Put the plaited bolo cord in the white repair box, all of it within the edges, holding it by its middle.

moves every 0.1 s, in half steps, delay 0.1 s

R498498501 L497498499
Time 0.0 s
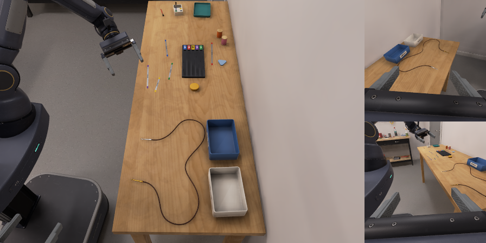C553 R404685307520529593598498480110e355600263 L447678448547539421412518457110e378596465

B505500500
R497500499 B517500500
B532500500
L506502499 B545500500
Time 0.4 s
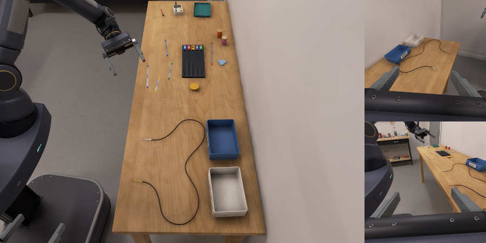C553 R410685306520529593598497480110e362600261 L453678447547539421412518457110e384595464

B554500500
B553500500
B547500500
B535500500
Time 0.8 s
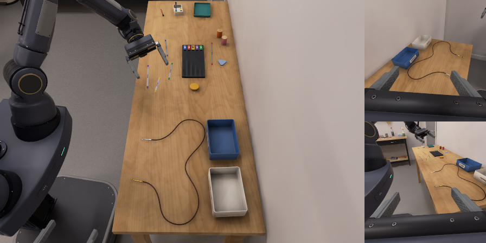C553 R433686302520529593598498480110e384600258 L476678443547539421412518457110e406596460

R492496501 B520500500
hold
hold
hold
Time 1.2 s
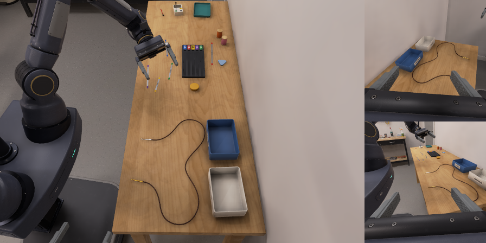C553 R437685302520529593598498480110e388599257 L479678443547539421412518457110e411595459

hold
hold
hold
hold
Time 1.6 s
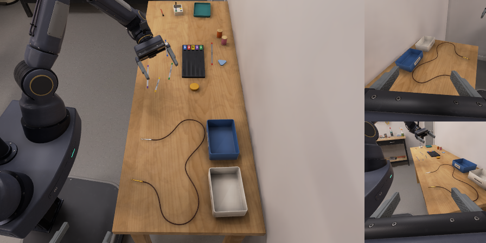C553 R437685302520529593598498480110e389600257 L480678443547539421412518457110e411596460

L504506479501500502487
L512514453502500505473
L521524425505500506500
L527530409506500508460
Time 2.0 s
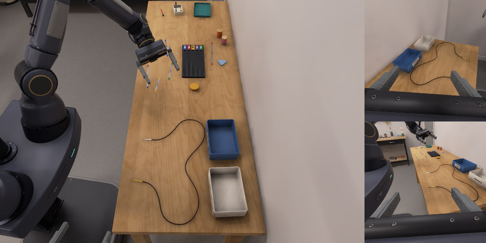C553 R437685302520529593598498480110e389600257 L483681434546542422411516457108e413595458

L528536402507502510500
L527536404507500510464
L527538404507500510500
L528542402507500510480
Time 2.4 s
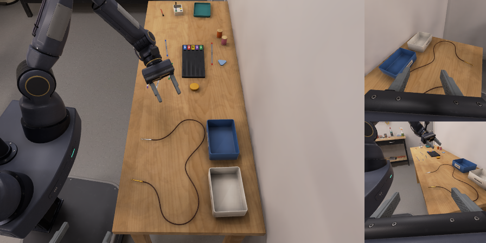C553 R437685302520529593598498480110e389600257 L488688415542548423410512458058e418596455

L527546404509500509500
L527548404509500509487
L526550411506500508500
L526556411506500508496
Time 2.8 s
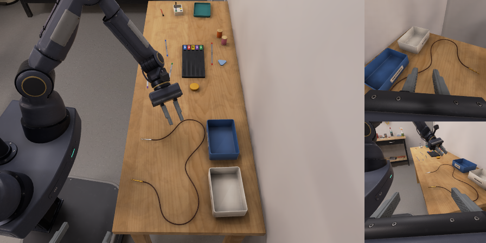C553 R437685302520529593598498480110e389599257 L495700392538556426409507459031e431602448

L525562414507500510500
L523566419507500510500
L521568429506500508500
L516566444505500506500
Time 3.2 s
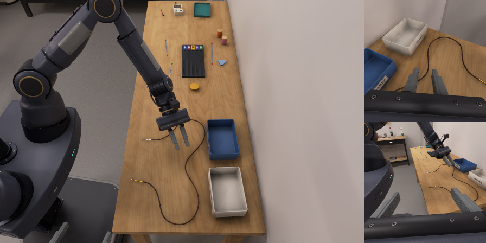C553 R437685302520529593598498480110e389599257 L501714375533562428408502460027e445613439

L510552465504500505500
L505538478503500503500
L502518490501500502500
hold
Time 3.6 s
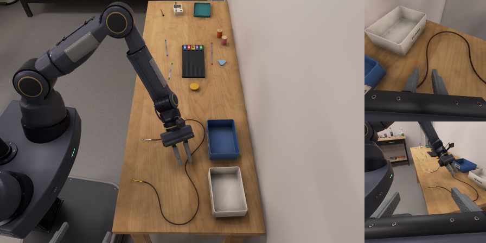C553 R437685302520529593598498480110e389599257 L503723369531564430408500460027e450619435

hold
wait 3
L496496502
hold
hold
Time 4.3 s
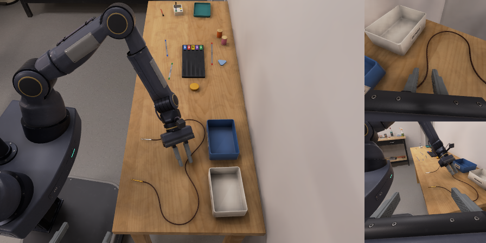C553 R437685302520529593598498480110e389599257 L502723369531564430408500460027e450619436

hold
L498502501
L498506501
L499508503
L501508502
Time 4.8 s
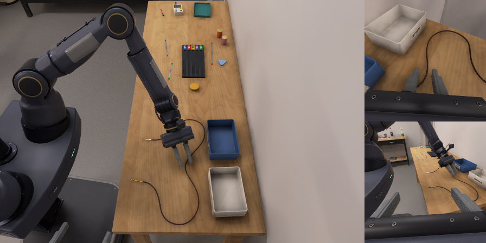C553 R437685302520529593598498480110e389599257 L502724369531564430408500460027e451620436

L500508500
L498510501
L498510501
L498508501
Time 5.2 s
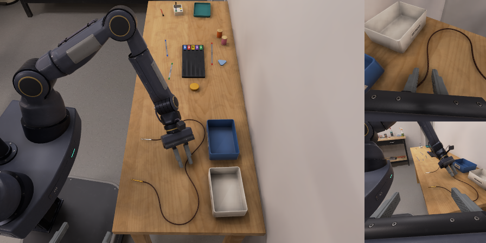C553 R437685302520529593598498480110e389599257 L503726369531564430408500460027e451622436

L498508501
L498510501
L498510501
L498508501
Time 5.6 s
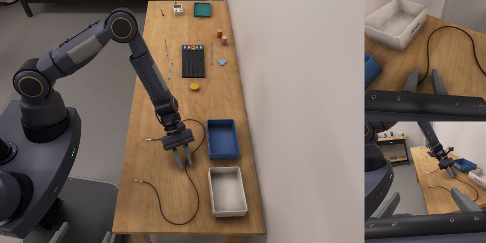C553 R437685302520529593598498480110e389599257 L503729369531564430408500460027e452624436

L498508501
L498498501
hold
hold
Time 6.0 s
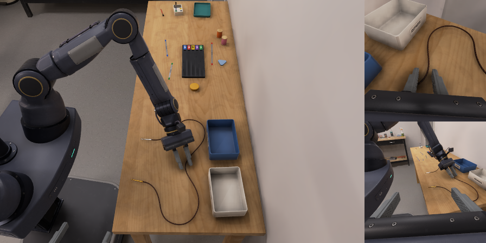C553 R437685302520529593598498480110e389600257 L503729369531564430408500460027e452624437

hold
hold
hold
L498500501500500500494
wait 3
L498500501501500502494
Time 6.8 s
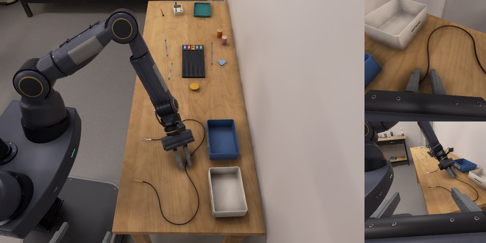C553 R437685302520529593598498480110e389599257 L503729369531564430408500460021e452624437

hold
L500500500500500500494
hold
L497500499500500500497
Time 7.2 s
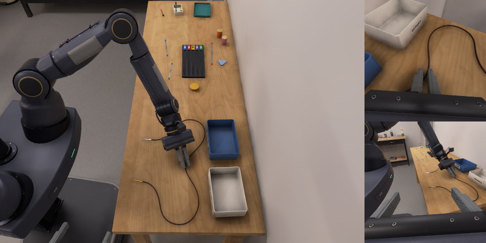C553 R437685302520529593598498480110e389599257 L503729369531564430408500460009e452624436

hold
L497500499500500500497
hold
hold
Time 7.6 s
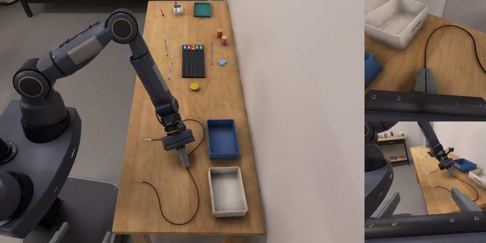C553 R437685302520529593598498480110e389599257 L503729370531564430408500460000e452624436

hold
L497486499
L497468499500498500500
L498436501499496498500
L498412501499494498500
L498394501497492499500
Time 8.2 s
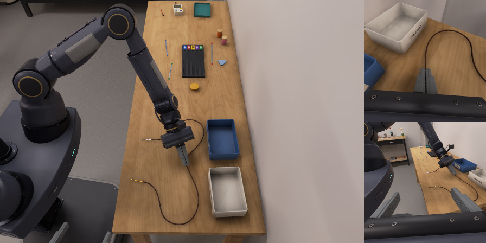C553 R437685302520529593598498480110e389599257 L503719369532564430409500458000e447614436

L500388500497488497500
L500384500497488497500
L498386501497488497500
L498382501497488497500
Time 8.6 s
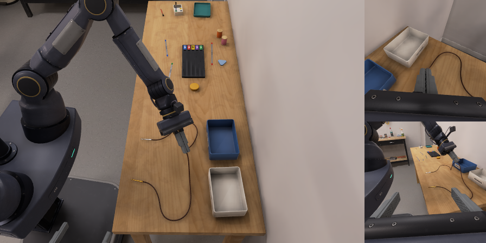C553 R437685302520529594598498480110e389599257 L503696369539562432413501451000e434597434

L498384501497488497500
L498382501497488497500
L498384501497488497500
L500382500497488497500
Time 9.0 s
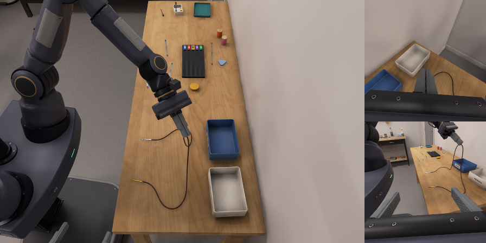C553 R437685302520529594598498480110e389599257 L503671370547560435418501443000e417585431

L500384500497488497500
L498386501495488498500
L499384503495486498500
L499384503497486497500
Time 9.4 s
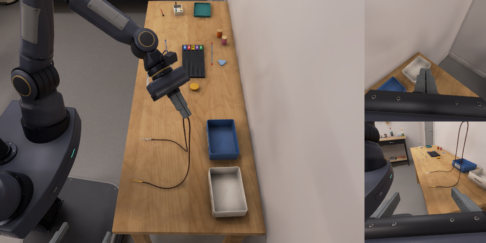C553 R437685302520529594598498480110e389600257 L503647369553557437424501436000e403579430

L498384501497488497500
L498384501497488499500
L499388503497488499500
L499404503497490497500
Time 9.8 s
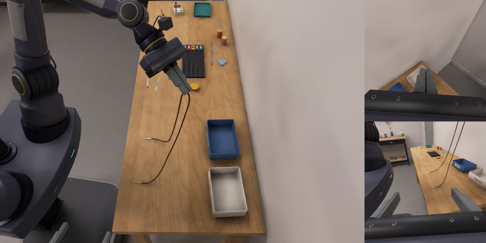C553 R437685302520529593598498480110e389600257 L503622370560555442430501429000e394577431

L498422501497492497500
L498446501497494499500
L498464501497496499500
L499476503
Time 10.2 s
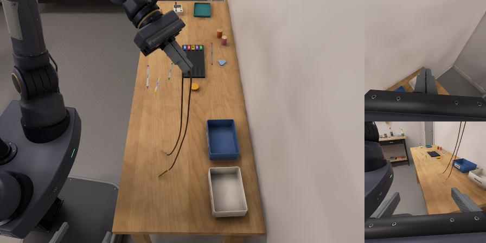C553 R437685302520529593598498480110e389600257 L503607370563553444434500425001e392577431

L498482501
L498482501
L498480501
L501474497
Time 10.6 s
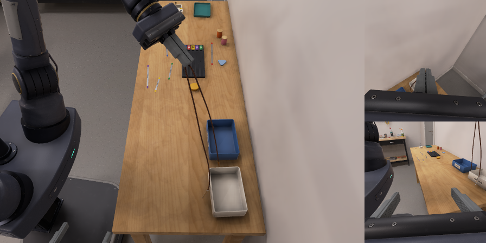C553 R437685302520529593598498480110e389600257 L503603370564553444434500425001e392576431

L509464491499498498500
L521446484
L531428477498498496500
L539426469496498495500
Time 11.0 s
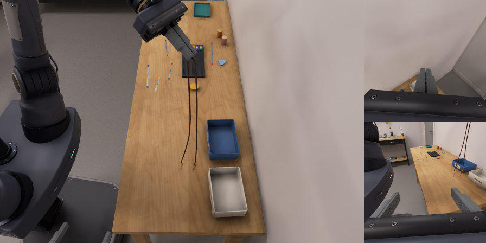C553 R437685302520529593598498480110e389599257 L507593367565552444435500424001e397576426

L542438466496498495500
L545460464496498495500
L547482463496498495500
L548494465496498495500
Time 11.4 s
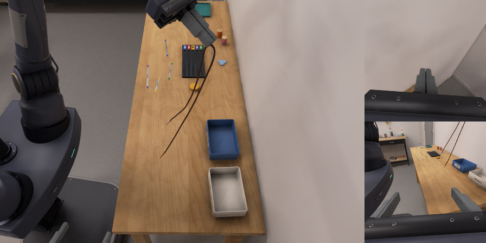C553 R437685302520529593598498480110e389599257 L515583360567549444436500423001e405578418

L546498466495498494500
L544498467495498494500
L546498466496498495500
L546498466498498495500
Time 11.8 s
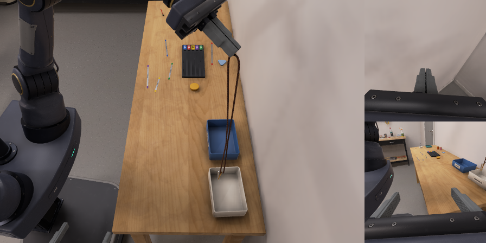C553 R437685302520529593598498480110e389599257 L525583352569545444437500423001e414581409

L544498467498498495500
L536496473496498495500
L528498479496498495500
L515498489
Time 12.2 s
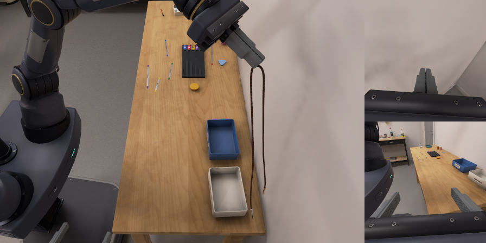C553 R437685302520529593598498480110e389599257 L536583344571542444438500422001e426589400

L505498496
hold
L499498503
L499498503
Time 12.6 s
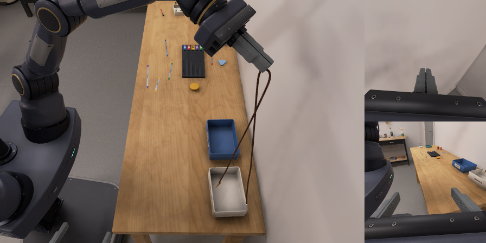C553 R437685302520529593598498480110e389599257 L537583343572541444438500421001e427590399

hold
hold
hold
L495498504
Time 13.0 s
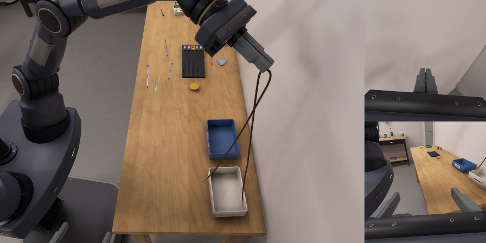C553 R437685302520529593598498480110e389599257 L538583343572541444438500421001e427590399

hold
hold
hold
hold
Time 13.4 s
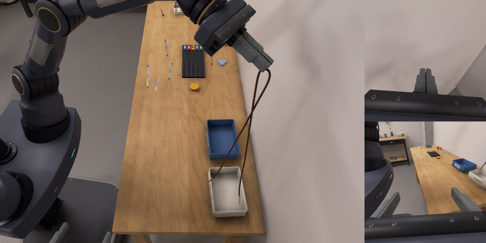C553 R437685302520529593598498480110e389599257 L537582343572541444438500421001e427589400

hold
hold
hold
hold
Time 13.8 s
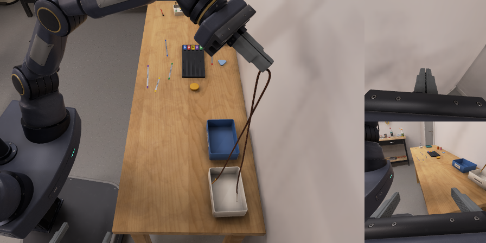C553 R437685302520529593598498480110e389599257 L537582343572541444438500421001e427590400

hold
hold
hold
hold
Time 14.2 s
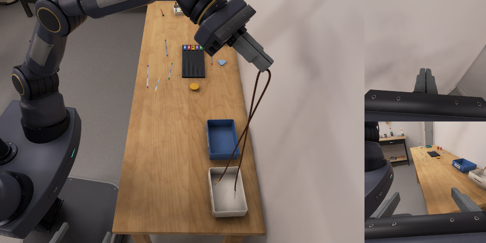C553 R437685302520529593598498480110e389599257 L537582343572541444438500421001e427590400

hold
hold
hold
hold
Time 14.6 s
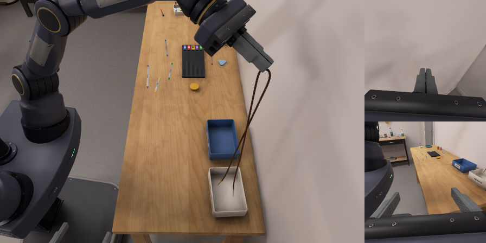C553 R437685302520529593598498480110e389599257 L537582343572541444438500421001e427590400

hold
hold
hold
hold
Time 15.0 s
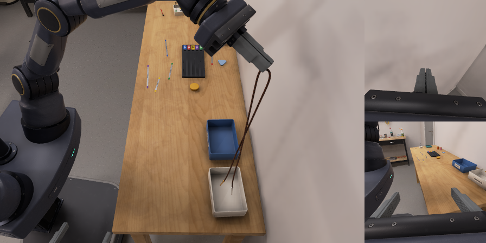C553 R437685302520529593598498480110e389599257 L537582343572541444438500421001e427590400

hold
hold
hold
hold
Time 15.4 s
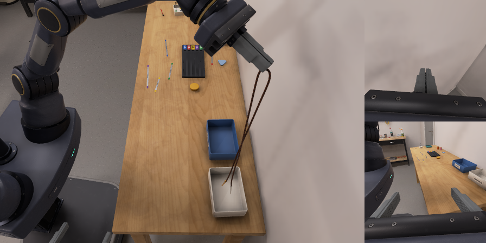C553 R437685302520529593598498480110e389599257 L537582343572541444438500421001e427590400

hold
hold
hold
hold
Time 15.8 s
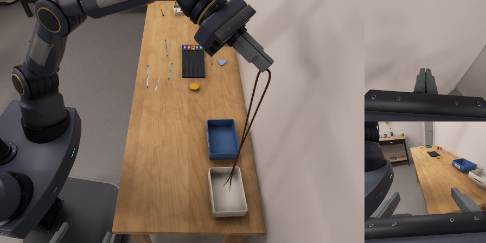C553 R437685302520529593598498480110e389599257 L537582343572541444438500421001e427590400

hold
hold
hold
hold
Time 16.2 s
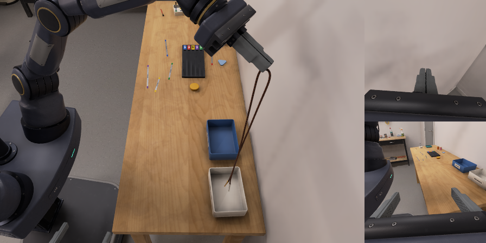C553 R437685302520529593598498480110e389599257 L537582343572541444438500421001e427590400

hold
hold
hold
hold
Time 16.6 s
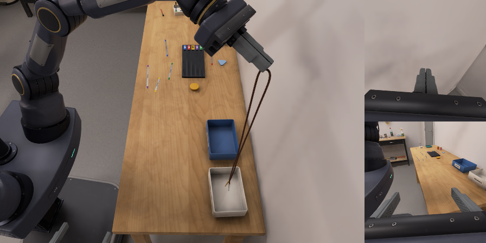C553 R437685302520529593598498480110e389599257 L537582343572541444438500421001e427590400

hold
hold
hold
hold
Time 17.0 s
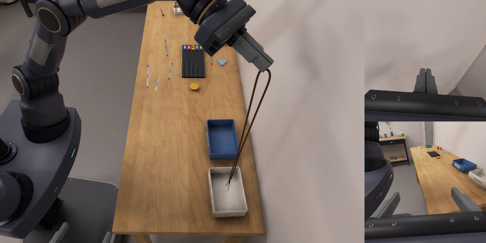C553 R437685302520529593598498480110e389599257 L537582343572541444438500421001e427590400

hold
hold
hold
hold
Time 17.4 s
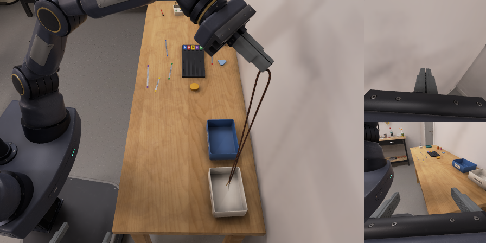C553 R437685302520529593598498480110e389599257 L537582343572541444438500421001e427590400

hold
hold
hold
hold
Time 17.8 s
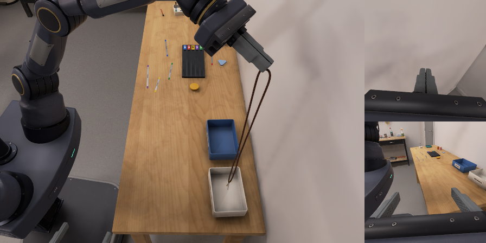C553 R437685302520529593598498480110e389599257 L537582343572541444438500421001e427590400

hold
hold
hold
hold
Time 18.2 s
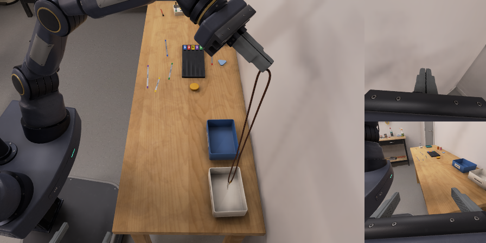C553 R437685302520529593598498480110e389599257 L537582343572541444438500421001e427590400

hold
hold
hold
hold
